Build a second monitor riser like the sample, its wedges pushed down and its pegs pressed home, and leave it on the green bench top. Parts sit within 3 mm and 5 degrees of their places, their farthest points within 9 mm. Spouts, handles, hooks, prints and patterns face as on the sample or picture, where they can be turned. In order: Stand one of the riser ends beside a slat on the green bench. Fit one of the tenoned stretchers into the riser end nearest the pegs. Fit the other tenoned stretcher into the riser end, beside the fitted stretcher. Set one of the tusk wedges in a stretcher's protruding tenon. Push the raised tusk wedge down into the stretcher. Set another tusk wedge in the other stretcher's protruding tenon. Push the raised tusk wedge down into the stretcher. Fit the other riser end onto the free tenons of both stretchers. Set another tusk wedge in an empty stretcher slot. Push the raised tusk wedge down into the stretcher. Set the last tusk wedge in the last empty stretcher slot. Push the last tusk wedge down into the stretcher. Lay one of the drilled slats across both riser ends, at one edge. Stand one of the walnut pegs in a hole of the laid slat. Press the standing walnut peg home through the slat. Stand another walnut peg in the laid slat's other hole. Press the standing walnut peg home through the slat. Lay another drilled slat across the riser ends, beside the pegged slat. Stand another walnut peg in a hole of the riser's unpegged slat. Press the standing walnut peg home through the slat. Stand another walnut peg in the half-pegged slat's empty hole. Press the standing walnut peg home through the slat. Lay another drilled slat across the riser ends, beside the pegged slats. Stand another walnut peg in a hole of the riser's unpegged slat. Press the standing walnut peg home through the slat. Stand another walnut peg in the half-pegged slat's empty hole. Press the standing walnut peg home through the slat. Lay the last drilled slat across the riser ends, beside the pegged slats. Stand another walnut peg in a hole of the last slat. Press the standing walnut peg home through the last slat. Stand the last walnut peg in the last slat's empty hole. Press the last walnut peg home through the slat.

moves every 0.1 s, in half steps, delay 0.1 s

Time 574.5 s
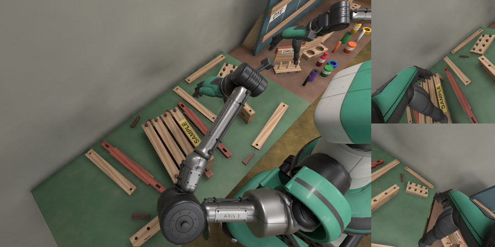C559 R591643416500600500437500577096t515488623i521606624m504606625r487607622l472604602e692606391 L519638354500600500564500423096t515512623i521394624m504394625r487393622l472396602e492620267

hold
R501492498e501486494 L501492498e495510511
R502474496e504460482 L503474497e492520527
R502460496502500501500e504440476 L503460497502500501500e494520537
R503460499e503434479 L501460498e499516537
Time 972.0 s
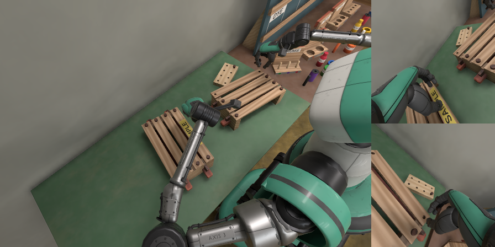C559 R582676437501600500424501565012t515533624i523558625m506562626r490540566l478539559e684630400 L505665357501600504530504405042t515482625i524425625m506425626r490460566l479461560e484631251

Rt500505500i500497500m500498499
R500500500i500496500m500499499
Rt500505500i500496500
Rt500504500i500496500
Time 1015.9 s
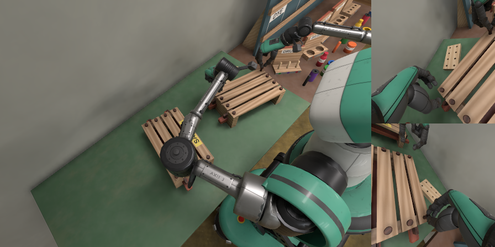C559 R584676438500600500403500526000t515538624i524552625m506554625r490540566l479539559e684629399 L528672402500600499520499402030t515475624i524431625m506430625r490460566l478461560e490633304

R503516499t500504500
R503522499t501507498i499496499m500498499r500500499
R500524500m500498499r500500497l500500497
R500530500t500507497m500497499
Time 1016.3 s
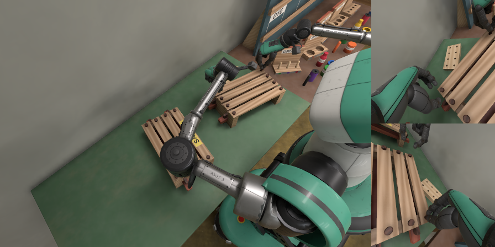C559 R584678438500600500403500526000t515541625i524551625m506550624r490540566l479539559e685629399 L528672402500600499520499402030t515475624i524431625m506430625r490460566l478461560e490633304

R500530500i499496499m500498500r500500497
R502524501t500507498r500501498
Rt501509497i498496498m499498500
Rt501510497i498496498
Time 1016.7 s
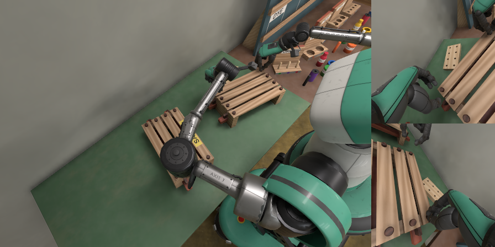C559 R584681438499600501403499526000t515541624i524549625m506548623r490540563l479539556e684630400 L528672401500600499520499402030t515475624i524431625m506430625r490460566l478461560e490633304

R504524502t501511496i498496498m500497499
R504524502t501512496i498495498m500496499
Rt502513495i498494498r500500499l500501499 Lt500502500i500498500m501499500
R504508502t501509497i499497499m500499500r500499500l500501500 L489498491503506499500t500507500i500493500m501493500
R504486502t500504499i500501500m500502501r500500502l500500502 L474494471507512499500t500513500i500487500m500488500
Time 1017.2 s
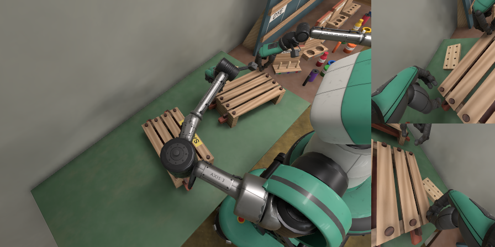C559 R584681438499600501403499526000t515542624i523549625m506548623r490541562l479540556e684630399 L528672401500600499520499402030t515476624i524431625m506430625r490460566l478461560e490633304

R508468506t500494500i501508500m500509501r500499503l500500502 L459490453512518499500t500516500i500484500m500484500
R519454511501496503500t500487501i501513501m500515501r500500504 L455488443514522498500t500518500i500483500m500483500e469506407
R542462523501490507500t500482500i500517500m500515500r500500502l500500502 L453488438514522498500t500518500i500484500m500482500e474504401
R564476538501486512500t500480501i500517500m500519501e534494467 L453488438514522498500t500518499i500483500m500482500
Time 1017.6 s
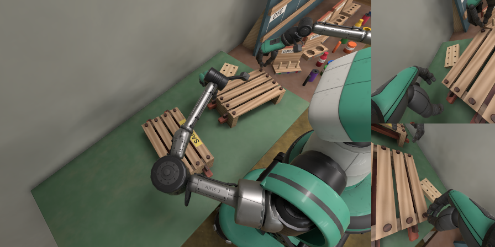C559 R585677439500600500403500525000t515540624i524554625m506554624r490540564l478540558e686629398 L522671395502600505509505401058t515490625i524416625m506416625r490460566l478461560e484635289

R576486545501484513500t500481500i500519499m500519500r500500501 L453488439515522500500t500514498i500487499m500486500
R580490547500484515500t500481500i500520500m500520501l501499501 L452490441515522500500i500492499
R580492547501484513500t500482500i500520500m500518500 L452490441514522498500
R578488546502482514500t500482500i500518500m500518500 L452490441512522497500
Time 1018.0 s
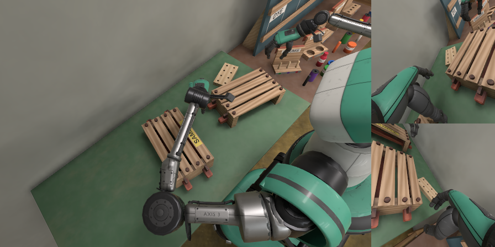C559 R599672447491600501402491515045t515517625i524576625m506577625r490540566l478540559e692628391 L511668382504598517493517402096t515510624i524396625m506395625r490460566l478461560e482637267

R576488545502482514500t500482499i500515500m500518500 L452490441514522498500
R578490546501484512500t500485498i500510499m500515499 L452490441513524499500
R573492543500484511500i500508498 L455490445513522499500
R562492539500486511500m500504500 L460492452512518499500
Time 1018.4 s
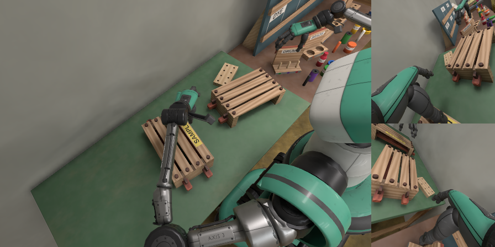C559 R618669458478598500402478501096t515491624i524602626m506603626r490540566l479539560e693628390 L500665367509596528475529408096t515512623i524395625m506394625r490460566l478461560e485638249

R538496523501490507500 L474496469507512499500
R514498508 L490498487
hold
R500500500
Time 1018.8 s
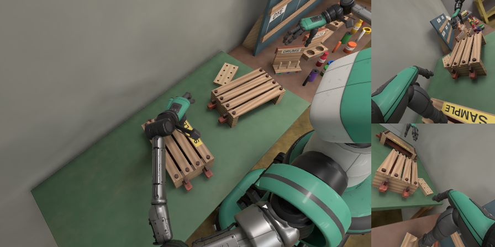C559 R626668464473596499404473493096t515488623i524601626m506607625r490540566l479539560e692629392 L494664361513594532467535412096t515512623i524395625m506394625r490460566l478461560e487638242

hold
hold
hold
hold
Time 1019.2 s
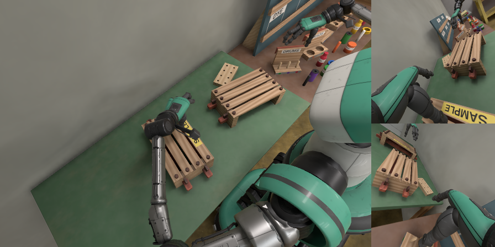C559 R626668464473596499404473493096t515488623i524601626m506607626r490540566l479539560e692628392 L494664361513594532467534412096t515512623i524395625m506394625r490460566l478461560e487638242

L500500500
hold
hold
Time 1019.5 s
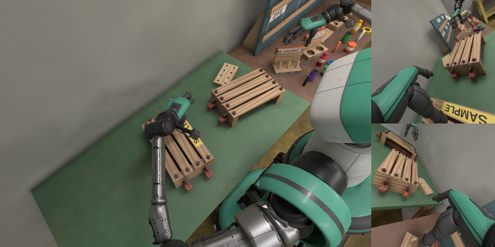C559 R626668464473596499404473493096t515488623i524601626m506607626r490540566l479539560e692628392 L494664361513594532467534412096t515512623i524395625m506394625r490460566l478461560e487638242

hold
hold
hold
hold
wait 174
done
